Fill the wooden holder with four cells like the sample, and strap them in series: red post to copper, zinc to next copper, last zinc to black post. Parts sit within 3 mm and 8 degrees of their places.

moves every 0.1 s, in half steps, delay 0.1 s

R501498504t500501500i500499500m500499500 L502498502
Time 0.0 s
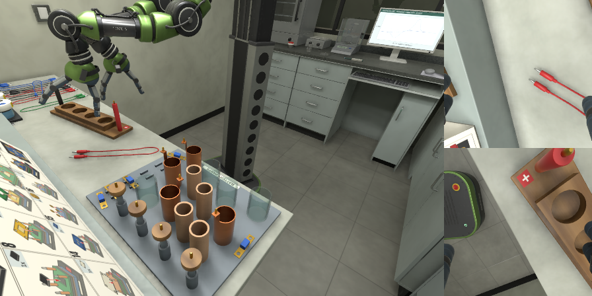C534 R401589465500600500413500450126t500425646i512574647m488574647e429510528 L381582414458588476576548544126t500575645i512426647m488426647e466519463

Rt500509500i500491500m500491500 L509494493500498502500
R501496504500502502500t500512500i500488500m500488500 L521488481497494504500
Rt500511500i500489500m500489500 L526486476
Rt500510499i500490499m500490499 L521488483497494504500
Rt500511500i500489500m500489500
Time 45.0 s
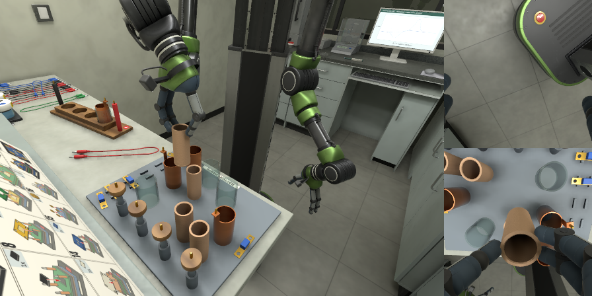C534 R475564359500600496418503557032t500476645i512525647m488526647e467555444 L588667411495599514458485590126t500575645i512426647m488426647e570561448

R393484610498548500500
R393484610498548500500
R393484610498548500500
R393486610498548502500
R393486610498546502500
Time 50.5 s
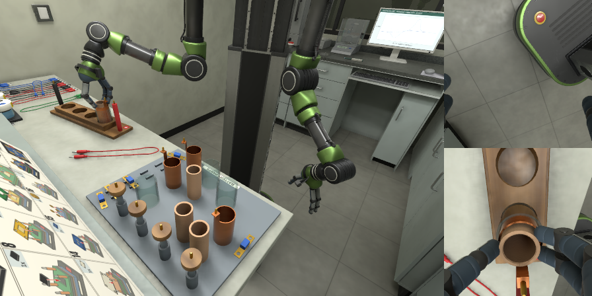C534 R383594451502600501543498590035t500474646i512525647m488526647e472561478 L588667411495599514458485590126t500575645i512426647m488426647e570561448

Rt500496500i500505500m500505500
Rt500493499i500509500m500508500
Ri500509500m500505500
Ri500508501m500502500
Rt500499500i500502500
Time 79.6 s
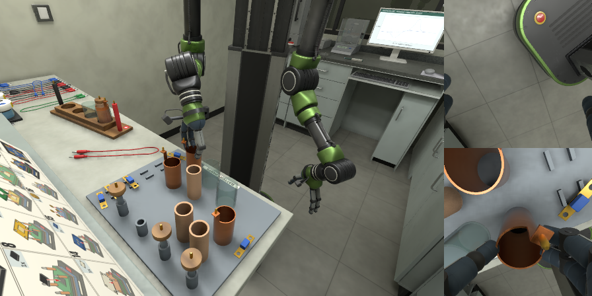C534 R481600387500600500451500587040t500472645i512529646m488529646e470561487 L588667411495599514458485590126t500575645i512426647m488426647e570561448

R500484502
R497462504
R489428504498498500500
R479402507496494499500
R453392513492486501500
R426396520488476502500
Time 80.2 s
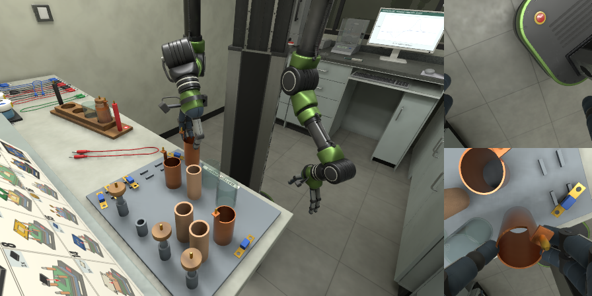C534 R479589387500600499449501586040t500472645i512529646m488529647e471561486 L588667411495599514458485590126t500575645i512426647m488426647e570561448

R398416528481468505500
R379436533476462508500
R368456539471458516500
R363470542468456521500
R363478546469456529500
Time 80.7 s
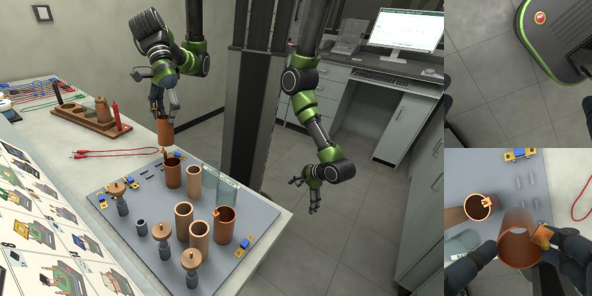C534 R455574393496598482428510569040t500472645i512529646m488529647e474561487 L588667411495599514458485590126t500575645i512426647m488426647e570561448

R365484547470456536500
R366484549472458544500
R366486551475458551500
R368486553480460558500
R367488555487462565500
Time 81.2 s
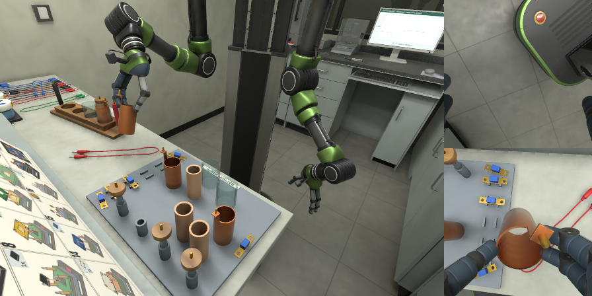C534 R427571402478589460410498544040t500472645i512529646m488529647e479561486 L588667411495599514458485590126t500575645i512426647m488426647e570561448

R369488557495464570500
R370488562502466573500
R374486564510468575500
R376486567518472576500
R377486567526474575500
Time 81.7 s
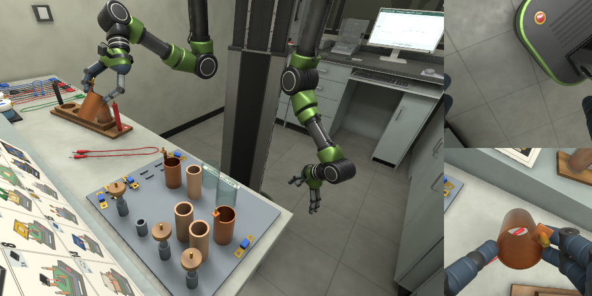C534 R401568414450571451414454522040t500472645i512529646m488529647e480561484 L588667411495599514458485590126t500575645i512426647m488426647e570561448

R379488571535476573500
R378488573543478570500
R380486578550480565500
R381484580557482560500
R385484584564484553500
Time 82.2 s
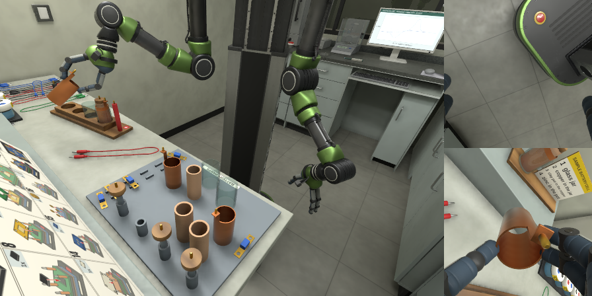C534 R379566427430556457439421496040t500472645i512529646m488529647e478561482 L588667411495599514458485590126t500575645i512426647m488426647e570561448

R388484589570484544500
R389482593575484535500
R393482596578482521500
R397480599580480509500
R403478599578476497500
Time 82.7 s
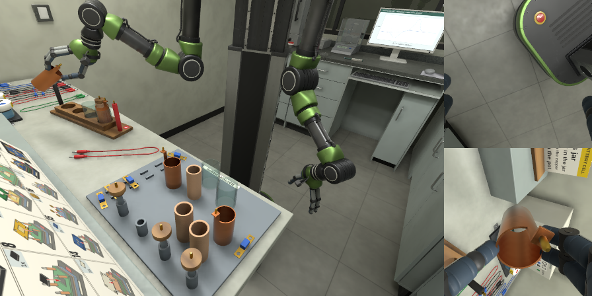C534 R355563447421556474464424446040t500472645i512529646m488529647e464561476 L588667411495599514458485590126t500575645i512426647m488426647e570561448

R408478602577474486500
R416478604573470476500
R422476603568468467500
R429476602560466457500
R433476600553462452500
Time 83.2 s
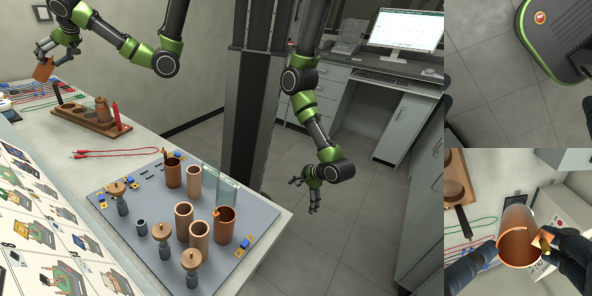C534 R340560465434574489470460413040t500472645i512529646m488529647e446558472 L588667411495599514458485590126t500575645i512426647m488426647e570561448

R439476599543460446500
R445476600536458441500
R451476599528456438500
R455480598521456436500
R463488591512458441500
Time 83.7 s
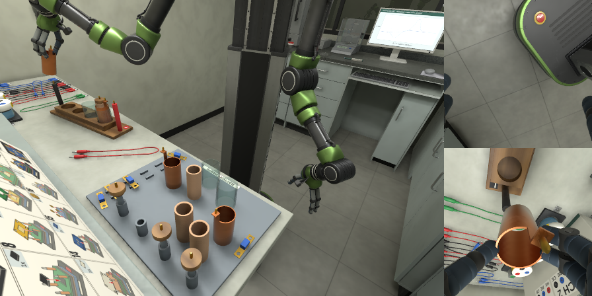C534 R328557487473596498492496400040t500472645i512529646m488529647e416544475 L588667411495599514458485590126t500575645i512426647m488426647e570561448

R469498580504462448500
R480512558502472464500
R490520535500482478500
R499520516t500512497m500488496
hold
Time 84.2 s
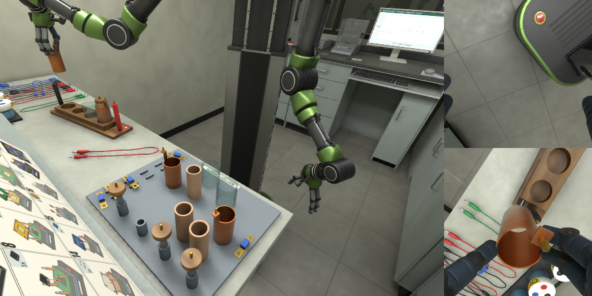C534 R324559498499600497509497400040t500472645i512529646m488529647e406536480 L588667411495599514458485590126t500575645i512426647m488426647e570561448

R504502503
hold
hold
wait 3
R506494501
hold
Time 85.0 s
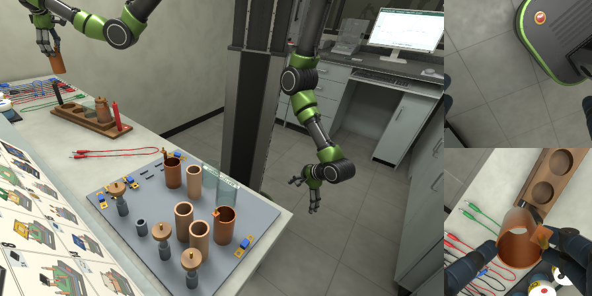C534 R324560498500600497510497401040t500472645i512528646m488529646e406536480 L588667411495599514458485590126t500575645i512426647m488426647e570561448

hold
hold
B500501500
B502507500
B507518500
B512532500
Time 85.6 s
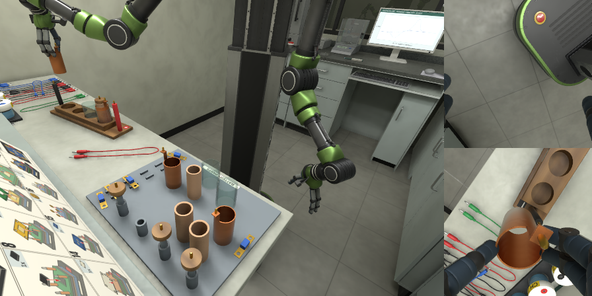C534 R325561497500600497510497401040t500472645i512528646m488529646e409536478 L589667410495599514458486590126t500575645i512426647m488426647e572561446

B516544500
B518554501
B520559501
B521561500
B521559500
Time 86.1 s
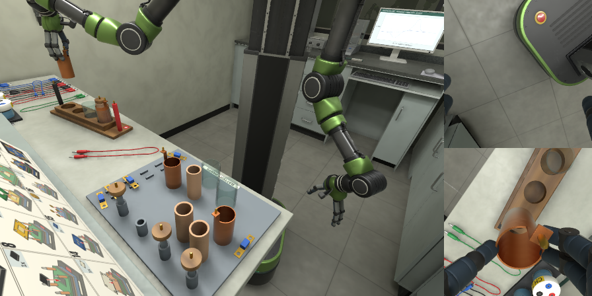C534 R346559479499600497510498401040t500472645i512528646m488529646e431536459 L611668392495599514458485590126t500575645i512426647m488426647e594561427

B519555500
B516547501
B513536500
B508523500
B504510500
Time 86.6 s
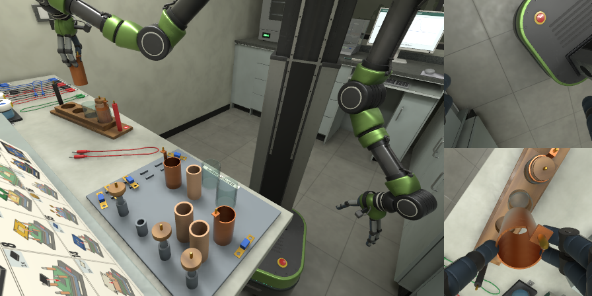C534 R366559462499600498510498401040t500472645i512528646m488529646e448536444 L630668376494599514458485590126t500575645i512426647m488426647e612561413

hold
hold
hold
hold
hold
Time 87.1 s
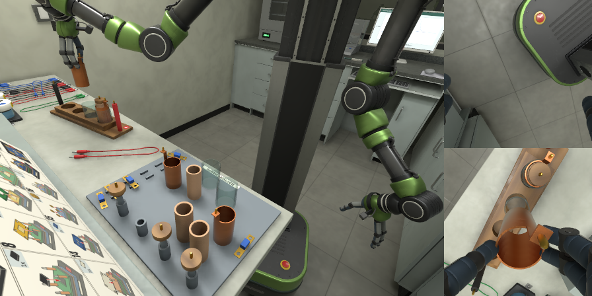C534 R366561463500600497510497401040t500472645i512528646m488529646e449536444 L630667376495599514458486590126t500575645i512426647m488426647e612561413

hold
hold
hold
hold
hold
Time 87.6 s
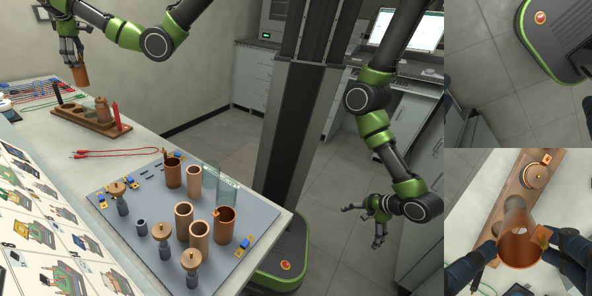C534 R367560462500600497510497401040t500472645i512528646m488529646e449536444 L631667375495599514458485590126t500575645i512426647m488426647e612561412

hold
hold
R504506501
R503520505502500498500
R501544504
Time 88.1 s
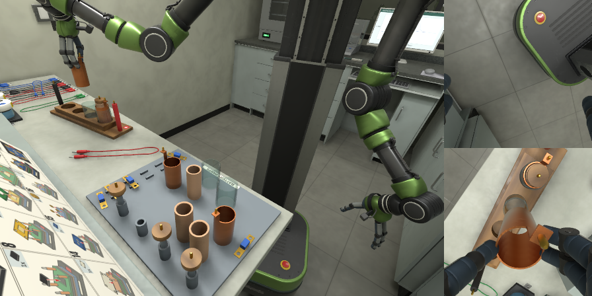C534 R367560462499600497510497401040t500472645i512528646m488529646e449536444 L631667375495599514458485590126t500575645i512426647m488426647e612561412

R501560506502502498500
R502566502
R504562503
R504548501
R504536501
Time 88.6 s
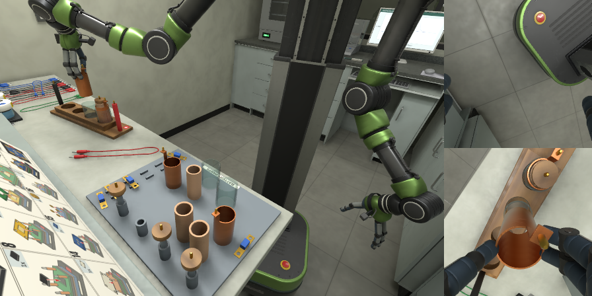C534 R366571462501600499509498400040t500472645i512528646m488529646e451538444 L631667375495599514458485590126t500575645i512426647m488426647e612561412

hold
hold
R502500502
hold
hold
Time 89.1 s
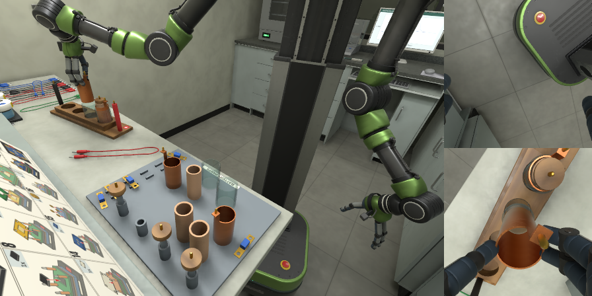C534 R366576462501600499509499400040t500472645i512528646m488529646e452539444 L631667375495599514458485590126t500575645i512426647m488426647e612561412

hold
R504504501
R502514500
R502528500
R502538500
R504550503
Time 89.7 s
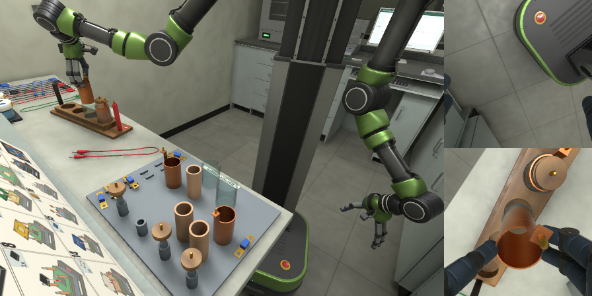C534 R366579462501600499509499400040t500472645i512528646m488529646e453539444 L631667375495599514458485590126t500575645i512426647m488426647e612561412

R504562503
R504568503
R504568501
R502558500
R502544500
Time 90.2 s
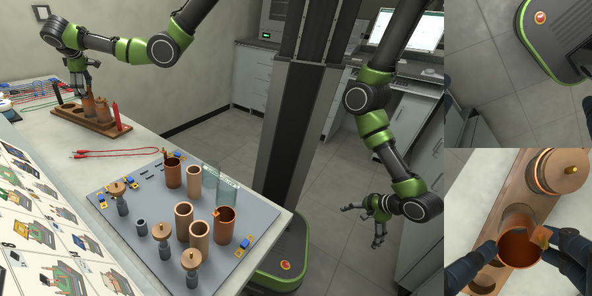C534 R366592462501600499509498400040t500472645i512528646m488529646e454540444 L631667375495599514458485590126t500575645i512426647m488426647e612561412

R502524500
hold
hold
R504498503
hold
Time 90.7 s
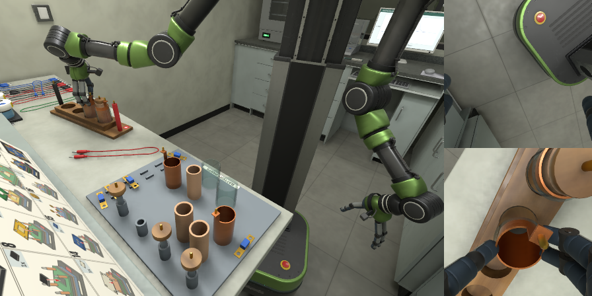C534 R366597462501600498509498400040t500472645i512528646m488529646e454540444 L631667375495599514458485590126t500575645i512426647m488426647e612561412

hold
R502500502t500506499i500494499m500494499
R502502500t500499500i500499500m500499500
Rt500499500i500502500m500502500
Rt500498500i500503500m500503500
Rt500497500i500505500m500504500
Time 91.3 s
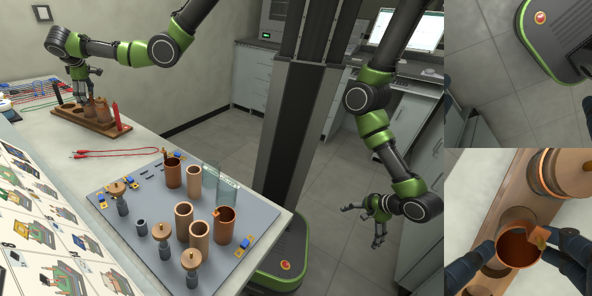C534 R366597462501600498509498400043t500470646i512529646m488529646e454540444 L631667375495599514458485590126t500575645i512426647m488426647e612561412

Rt500493500i500508501m500507500
Rm500505501
Ri500504500
hold
R504488503
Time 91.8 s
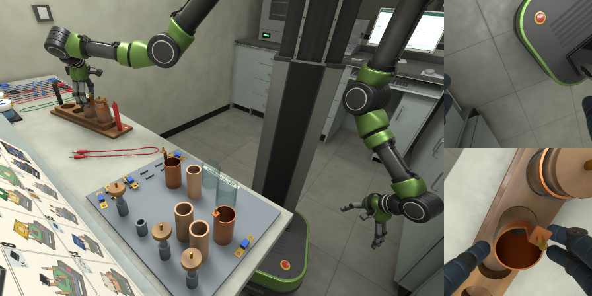C534 R366597462501600499509498400057t500463646i512536646m488536647e454540444 L631667375495599514458485590126t500575645i512426647m488426647e612561412

R504472503
R502442502
R502410500
R504384499500500502500
R509370495501502508500
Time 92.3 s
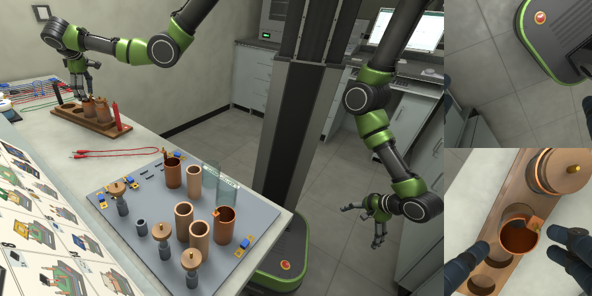C534 R366586462500600499509499400057t500463646i512537646m488537647e454540444 L631667375495599514458485590126t500575645i512426647m488426647e612561412

R521376483500512522500t500501500i500499500m500499500
R538394468499524540500t500506499i500496500m500495499
R557422447497536556500t500502500i500499500m500499500
R575450427489548567500t500506499i500495500m500495499
R587474413478556571500t500500501i500498500m500499500
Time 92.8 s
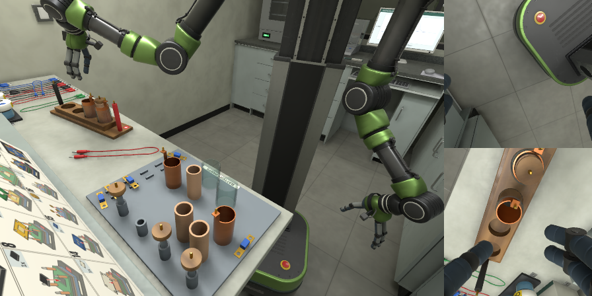C534 R372566455473596500493498400051t500466645i512534646m488534647e465548441 L631667375495599514458485590126t500575645i512426647m488426647e612561412

R597492404466560571500t500505500i500496500m500496500
R600504399453560565500t500499500i500499500m500500501
R602510397442558557500t500499500
R602512395432554546500i500501500m500501500
R602512395423550536500
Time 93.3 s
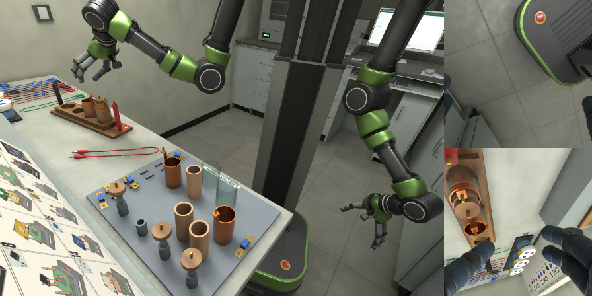C534 R388565437436576495465465413048t500467645i512532646m488532647e489558438 L631667375495599514458485590126t500575645i512426647m488426647e612561413

R603512393417544523500
R601512393411540512500
R599512393409536499500
R599510393409532489500
R597510392409530477500
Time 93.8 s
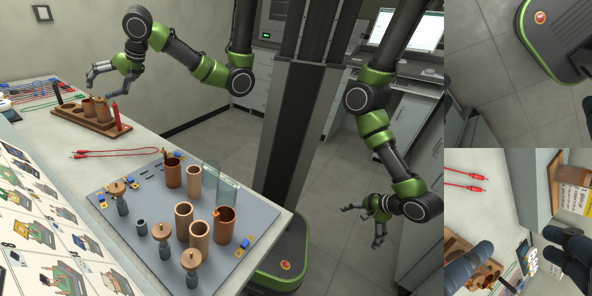C534 R409568413422558476451420465049t500467645i512533646m488532647e517561444 L631667375495599514458485590126t500575645i512426647m488426647e612561413

R597510392410528465500
R595510390414528453500
R595510390420528444500
R595508390428530435500
R593508390435532428500
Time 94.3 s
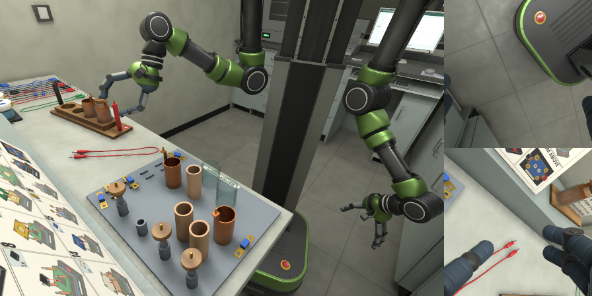C534 R428569391432561459428434522049t500467645i512533646m488532647e526560448 L631667375495599514458485590126t500575645i512426647m488426647e612561412

R593508390444536422500
R593508388453540417500
R593508388463544415500
R592508385474548415500
R592508385485554417500
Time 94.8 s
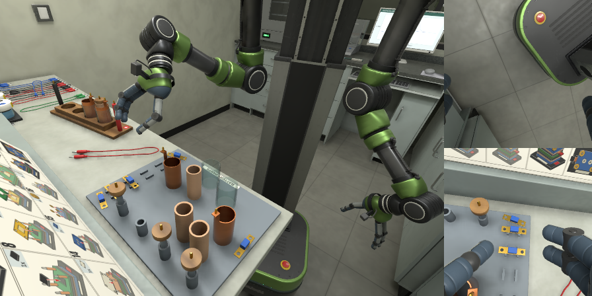C534 R445571371454575453418484555049t500467645i512533646m488532647e524560449 L631667375495599514458485590126t500575645i512426647m488426647e612561412

R592508385497558418500
R594508384506562424500
R594506382516566430500
R595506380524570439500
R595506380533574447500
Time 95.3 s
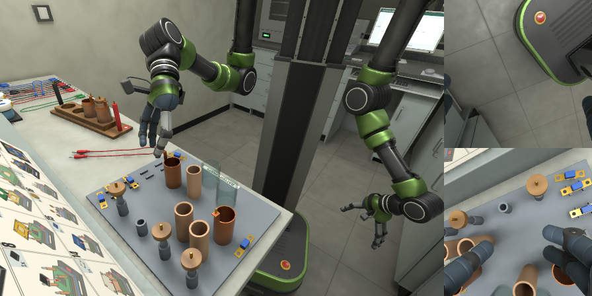C534 R466574346484594471455519587049t500467645i512533646m488532647e512561441 L631667375495599514458485590126t500575645i512426647m488426647e612561413

R592510387537572458500
R584514398538566468500
R568522422532552479500
R545530449520536489500
R524528476511520496500
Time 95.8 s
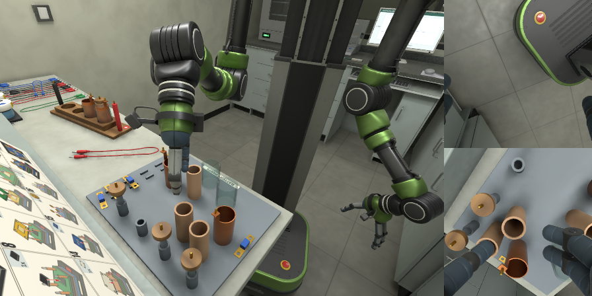C534 R480577329498600497495503600049t500467645i512533646m488532647e506559423 L631667375495599514458485590126t500575645i512426647m488426647e612561413

R511518492
hold
R502502502
hold
hold
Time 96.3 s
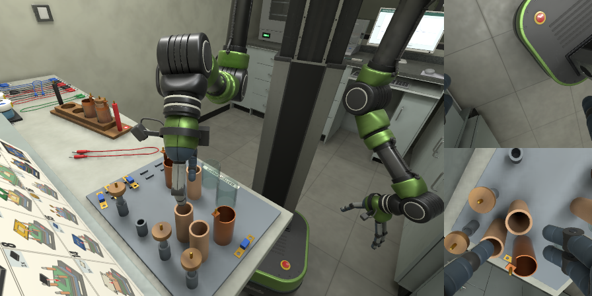C534 R482580327499600500501500600049t500467645i512533646m488532647e506558420 L631667375495599514458485590126t500575645i512426647m488426647e612561413

hold
hold
R498500502
hold
R498500502
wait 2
R497510504
R497524504
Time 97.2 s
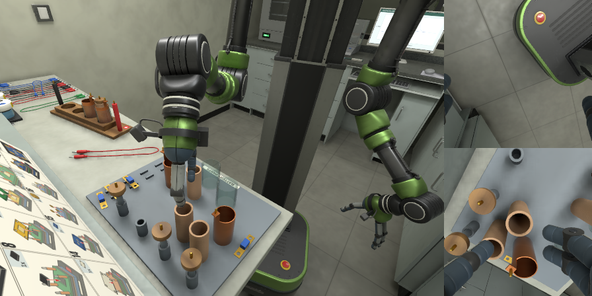C534 R482580327499600500501500600049t500467645i512533646m488532647e506558420 L631667375495599514458485590126t500575645i512426647m488426647e612561413

R495546503500500498500
R497562504
R497566504
R499564504t500504500i500496500m500496500
R499552504t500505500i500495500m500495500
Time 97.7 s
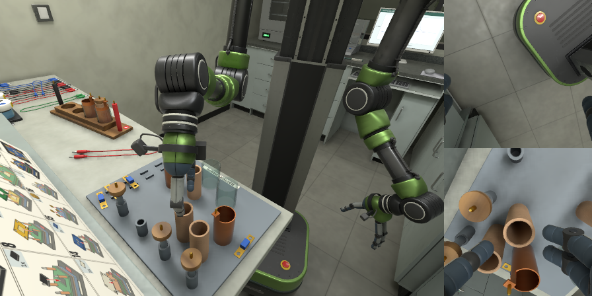C534 R481590327500600501501499600049t500467645i512533646m488532647e507559423 L631667375495599514458485590126t500575645i512426647m488426647e612561413

R500538502t500505500m500495500
R500522502t500505500i500495500m500495500
Rt500505500i500495500m500495500
Rt500505500i500495500m500495500
Rt500501500i500495500m500498500
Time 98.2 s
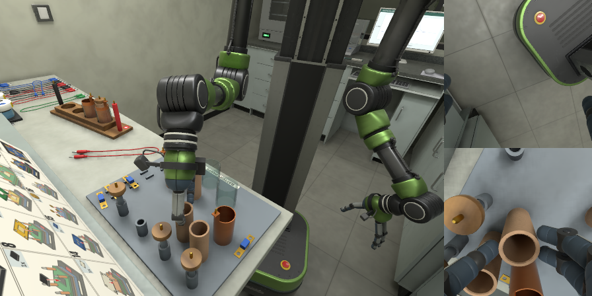C534 R481597327500600501501499600036t500473645i512526646m488526647e507559425 L631667375495599514458485590126t500575645i512426647m488426647e612561413

Rt500503499i500498499m500498499
Rt500508497i500495498m500494498
R500490502t500513496i500492498m500491498
R500474502t500513496i500491498m500490498
R494446509m500490497
R486418524500504500500i500490497m500489497
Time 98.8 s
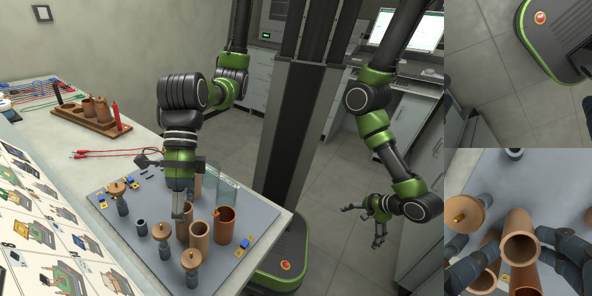C534 R481594327500600501501499600032t500476645i512525646m488525647e507559424 L631667375495599514458485590126t500575645i512426647m488426647e612561413

R470404546500508500500
R451408573500512500500
R438422595500514500500
R427438610500514500500
R424450617500516500500
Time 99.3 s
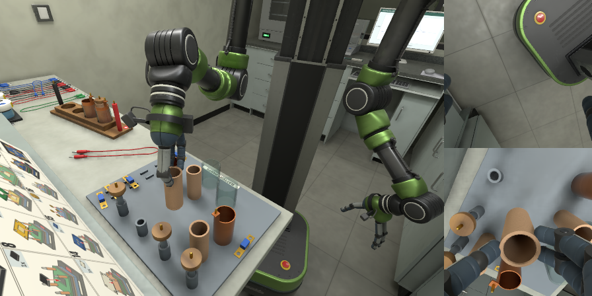C534 R472577341500600500508500600032t500476645i512524646m488525647e506560428 L631667375495599514458485590126t500575645i512426647m488426647e612561413

R420456619502516500500
R420458619502516500500
R420458619502516500500
R422458619502518500500
R422458619502518500500
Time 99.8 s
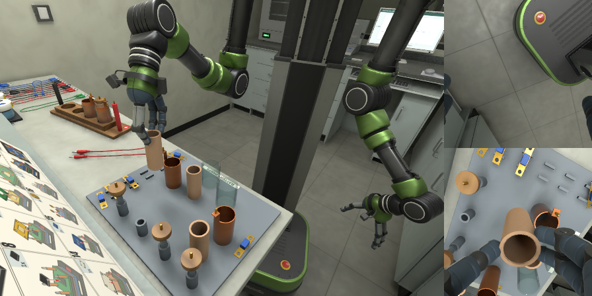C534 R456569364501600500519500598032t500476645i512524646m488525647e507561435 L631667375495599514458485590126t500575645i512426647m488426647e612561413

R422458619502518500500
R420458619502516500500
R420458619502516500500
R420458619502516500500
R422458619502518500500
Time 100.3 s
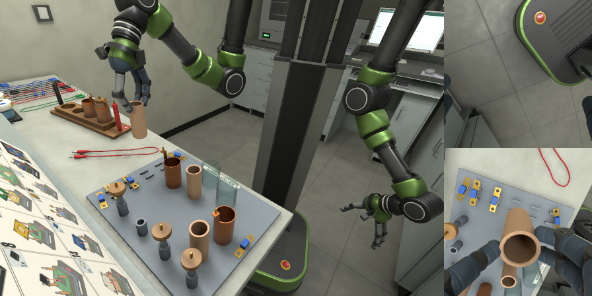C534 R440561387501600500530500595032t500476645i512524646m488525647e503560436 L631667375495599514458485590126t500575645i512426647m488426647e612561412

R422458619502518502500
R427464614502516502500
R432474604502514500500
R446492582502512500500
R464510557
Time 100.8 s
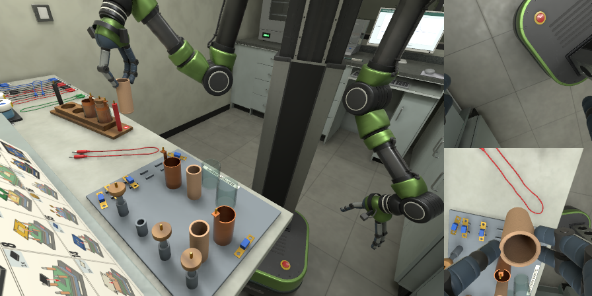C534 R426555408501600500540499591032t500476645i512524646m488525647e493559438 L631667375495599514458485590126t500575645i512426647m488426647e612561412

R483518532
R493514515
hold
hold
R502500500
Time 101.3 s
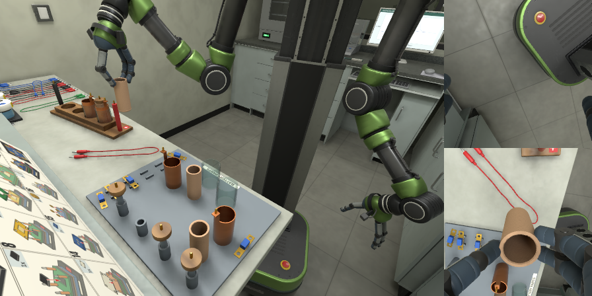C534 R423557412500600501542499591032t500476645i512524646m488525647e493559439 L631667375495599514458485590126t500575645i512426647m488426647e612561412

hold
hold
B498494500
B494484500
B490472500
B486461499
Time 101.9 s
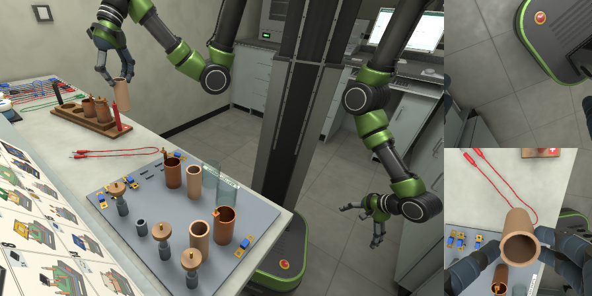C534 R422557414500600502542499591032t500476645i512524646m488525647e489559443 L629668377494599514458485590126t500575645i512426647m488426647e608561416

B483451499
B480444499
B478439500
B477436499
B476436499
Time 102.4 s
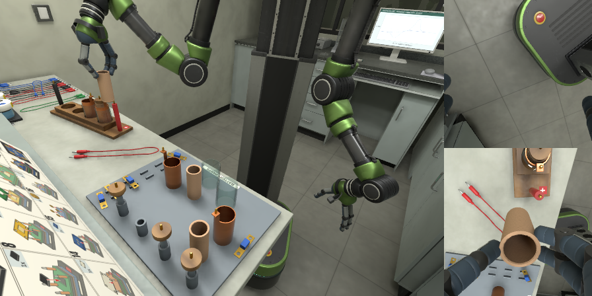C534 R401558432500600501542499591032t500476645i512524646m488525647e471559458 L608667394495599514458485590126t500575645i512426647m488426647e590561432

B477438499
B479441499
B481446499
B483455499
B487465500
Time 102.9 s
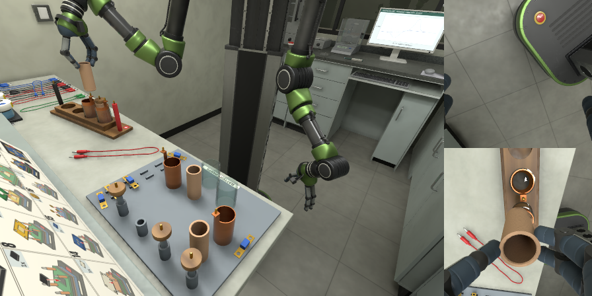C534 R373558456501600501543499590032t500476645i512524646m488525647e442559483 L580667418495599514459486590126t500575645i512426647m488426647e561561456

B491475500
B496487500
hold
hold
hold
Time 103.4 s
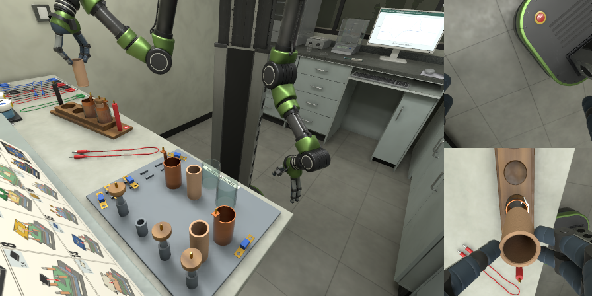C534 R366558462500600501543499590032t500476645i512524646m488525647e437559488 L574667424495599514459486590126t500575645i512426647m488426647e556561460

hold
hold
hold
hold
hold
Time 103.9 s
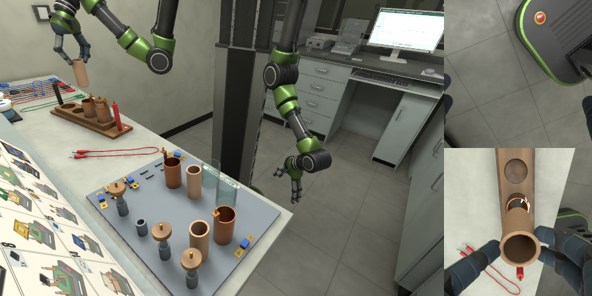C534 R366558462500600501543499590032t500476645i512524646m488525647e437559488 L574667423495599514459485590126t500575645i512426647m488426647e555561461

hold
R502512498500500498500
R498528500503500496500
R496538499
R498540502
